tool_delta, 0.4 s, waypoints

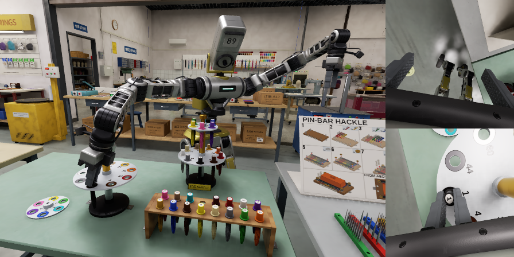R -309 328 578, -34 94 5, 15 0 99, 14. L 641 37 972, 0 100 0, -70 0 -72, 110. Base. Camera 477, 1 26 97, 100 -2 0

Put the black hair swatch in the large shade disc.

R499499500500500500515 B500500500
